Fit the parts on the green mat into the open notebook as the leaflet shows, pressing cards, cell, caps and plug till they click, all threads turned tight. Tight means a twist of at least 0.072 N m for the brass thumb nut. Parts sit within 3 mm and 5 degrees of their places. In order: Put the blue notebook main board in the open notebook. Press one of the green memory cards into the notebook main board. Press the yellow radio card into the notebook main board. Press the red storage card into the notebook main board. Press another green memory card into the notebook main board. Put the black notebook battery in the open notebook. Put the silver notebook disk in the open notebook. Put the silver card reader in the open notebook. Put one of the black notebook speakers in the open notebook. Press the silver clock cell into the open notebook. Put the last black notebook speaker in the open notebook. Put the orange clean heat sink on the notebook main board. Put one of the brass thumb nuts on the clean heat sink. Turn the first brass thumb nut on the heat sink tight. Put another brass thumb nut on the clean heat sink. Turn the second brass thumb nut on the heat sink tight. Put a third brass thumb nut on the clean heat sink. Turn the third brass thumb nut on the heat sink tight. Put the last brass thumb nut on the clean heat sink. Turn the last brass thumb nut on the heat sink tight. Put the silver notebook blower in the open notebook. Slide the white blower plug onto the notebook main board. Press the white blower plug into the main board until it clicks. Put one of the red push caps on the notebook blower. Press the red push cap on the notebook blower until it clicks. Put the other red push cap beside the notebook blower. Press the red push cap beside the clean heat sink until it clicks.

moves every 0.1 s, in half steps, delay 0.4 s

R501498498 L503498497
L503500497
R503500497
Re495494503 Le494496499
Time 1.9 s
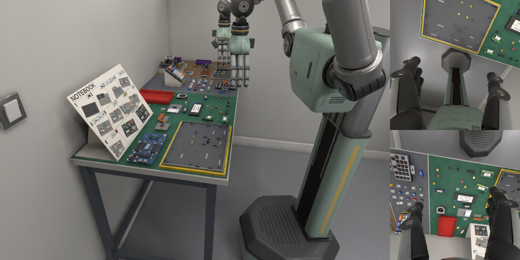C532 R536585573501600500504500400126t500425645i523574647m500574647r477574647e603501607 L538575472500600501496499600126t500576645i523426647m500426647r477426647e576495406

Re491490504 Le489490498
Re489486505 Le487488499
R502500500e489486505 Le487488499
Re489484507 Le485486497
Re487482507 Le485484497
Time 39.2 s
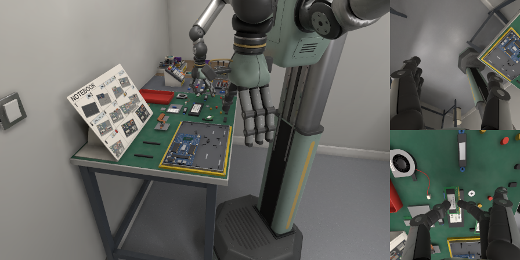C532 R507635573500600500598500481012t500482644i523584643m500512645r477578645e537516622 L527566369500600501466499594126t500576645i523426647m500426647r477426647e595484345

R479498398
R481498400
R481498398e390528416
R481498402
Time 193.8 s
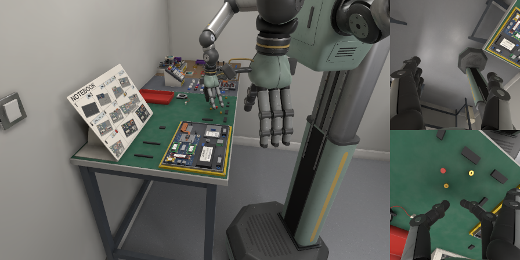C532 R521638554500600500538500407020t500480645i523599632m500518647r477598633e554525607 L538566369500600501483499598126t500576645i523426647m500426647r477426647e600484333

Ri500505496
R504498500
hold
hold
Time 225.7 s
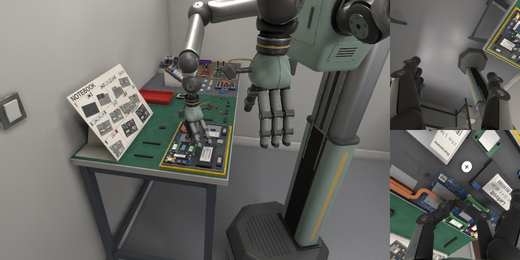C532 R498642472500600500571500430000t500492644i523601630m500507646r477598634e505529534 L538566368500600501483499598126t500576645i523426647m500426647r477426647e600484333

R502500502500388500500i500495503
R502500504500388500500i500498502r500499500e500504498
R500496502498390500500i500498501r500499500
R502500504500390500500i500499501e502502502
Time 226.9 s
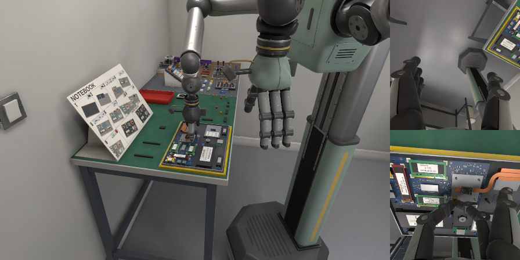C532 R498642472501600500484500599000t500492645i523590639m500506646r477592638e505522530 L538566368500600501483499598126t500576645i523426647m500426647r477426647e600484333

R502518504500544498500e503540512
R504516504500588498500e506546518
R504516504500608498500
R504516504500612500500
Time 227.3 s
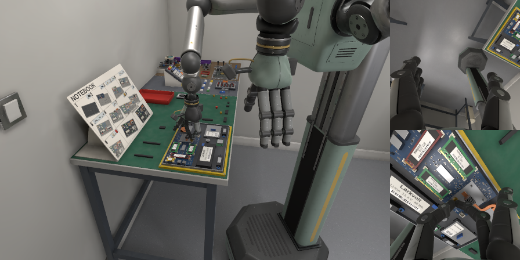C532 R498643472500600500432500573000t500492645i523591639m500506645r477591638e505524530 L538565368500600501483499598126t500576645i523426647m500426647r477426647e600484333

R504516504500612500500
R504516502500612498500
R504516502500612498500e509536511
R504516504500614500500e507526505
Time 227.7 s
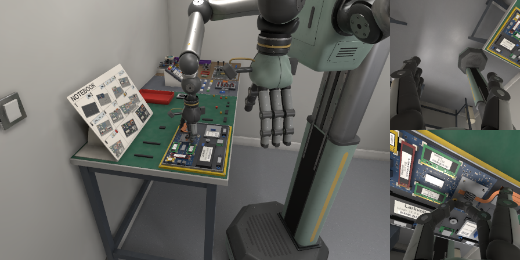C532 R498643472500600500489500599000t500492644i523591639m500506644r477591638e506531534 L538566368500600501483499598126t500576645i523426647m500426647r477426647e600484333

R504516502500614500500e506526503
R504516502500614500500
R504516502500612500500
R504516502500614500500
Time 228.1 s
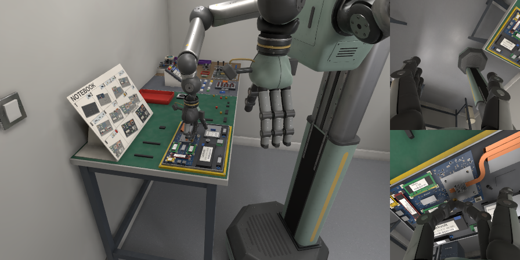C532 R498643472500600500566500575000t500492644i523591639m500506644r477591638e507537537 L538566368500600501483499598126t500576645i523426647m500426647r477426647e600484333

R502516502500614500500e510530503
R502516502498614500500e504512502
R502516504500614500500e504512500
R502516504500612500500e504512498
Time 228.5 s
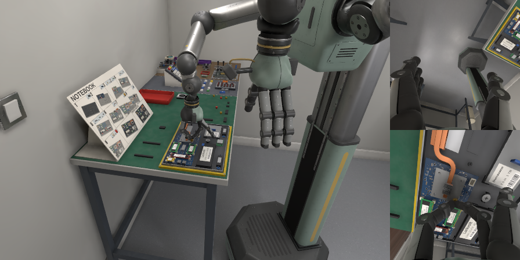C532 R498643472500600500600500501000t500492644i523591639m500506644r477591638e509543539 L538566368500600501483499598126t500576645i523426647m500426647r477426647e600484333

R500516504500614500500e504510498
R500514504500612500500e502506498
R500514504500612500500e502508498
R501516506500614500500e502506498
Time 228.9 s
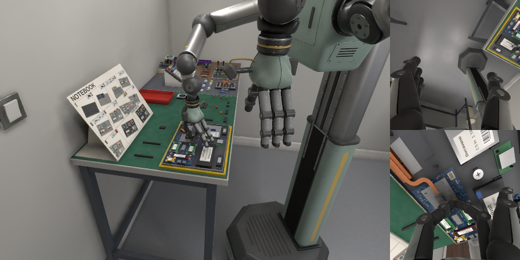C532 R498643472500600500568500426000t500492644i523591639m500505644r477591638e509544539 L538566368500600501483499598126t500576645i523426647m500426647r477426647e600484333

R501516506500616498500e502506498
R503514506500608498500e502506498
R503514506500566500500e502506498
R503516506500524500500
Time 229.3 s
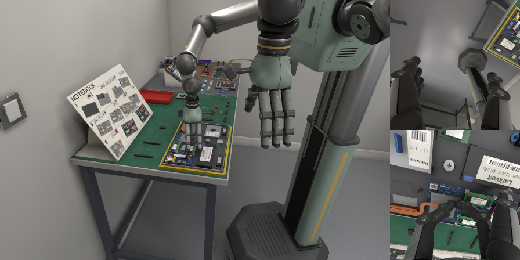C532 R498643472500600500491500400000t500491645i523591639m500505644r477591638e509544539 L538566368500600501483499598126t500576645i523426647m500426647r477426647e600484333

hold
hold
R503502506t500502499i500506495m500499501r500501500
R503492506502494500500t500500499i500507495m500502502r500505496e494480497
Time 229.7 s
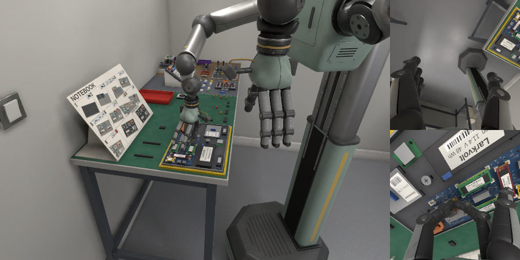C532 R498643472500600499436500423000t500491645i523591639m500505644r477591638e509544539 L538566368500600501483499598126t500576645i523426647m500426647r477426647e600484333

R502492504500456500500t500498500i500506496m500504502r500509493e487460489
R502492502500414500500t500497500i500511491m500504501r500505495e489462489
R504494502500394500500i500508493r500505495e491468487
R502498502500390500500t500501500m500499500r500507494e495480490
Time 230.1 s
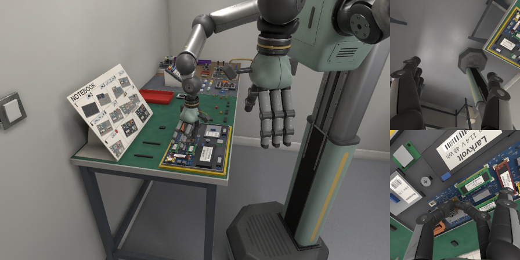C532 R498643472500600500436500423000t500491645i523591639m500506645r477593637e509542539 L538566368500600501483499598126t500576645i523426647m500426647r477426647e600484333

R502500502500390500500t500504500m500496500
R502500502498390500500
R500498502498392500500t500504500m500496500
R500498502500390500500t500502500m500497499r500502498e494470484
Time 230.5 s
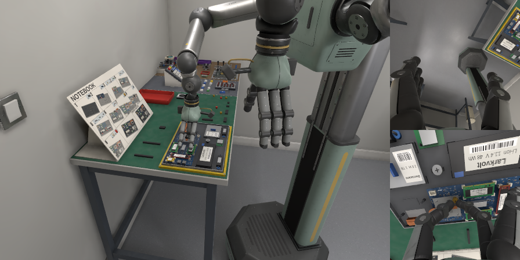C532 R498642472500600500495500400003t500489645i523601631m500510646r477595635e507535537 L538566368500600501483499598126t500576645i523426647m500426647r477426647e600484333

R502500502500390500500t500503499i500495504m500494498r500499501
R502498502500390500500i500494505r500498502e494466477
R502498502500392502500i500494505r500497502
R500498502500390500500t500504499i500494505
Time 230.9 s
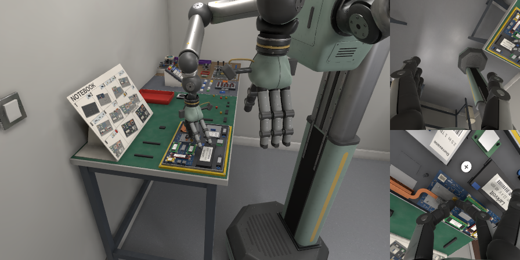C532 R498642472501600500571499430000t500492645i523602629m500507647r477601631e506530534 L538566368500600501483499598126t500576645i523426647m500426647r477426647e600484333

R500498502500390500500i500494504r500498501e499490490
R500500504498390500500r500495503e500508502
R502500504498392500500i500497502m500494498r500495504e500506500
R500498504500390500500t500504498r500495503e499502494
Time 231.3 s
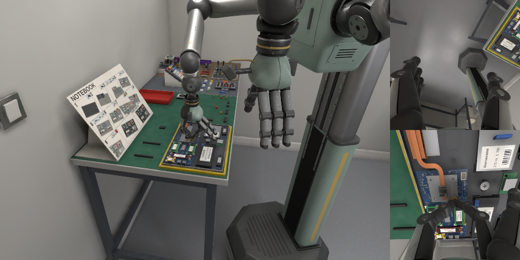C532 R498642472500600500600500506000t500492645i523597634m500506647r477597634e505523530 L538566368500600501483499598126t500576645i523426647m500426647r477426647e600484333

R502500502500390500500r500497502e499506494
R502498500498390500500e499500494
R502498502498392502500t500503498e500502496
R502498504500390502500e499502494
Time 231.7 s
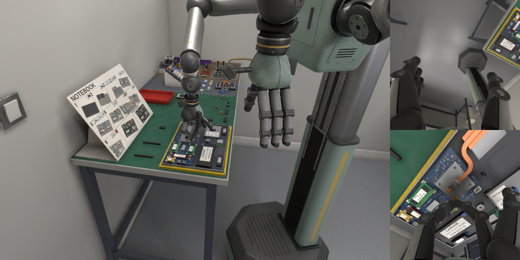C532 R498642472501600500563500578000t500492645i523592638m500506647r477593637e505523530 L538566368500600501483499598126t500576645i523426647m500426647r477426647e600484333

R502498504500390500500m500495497e499500494
R502500502500398500500
R502512502500436500500m500495498e502508496
R502522502500486500500t500503499e502536504
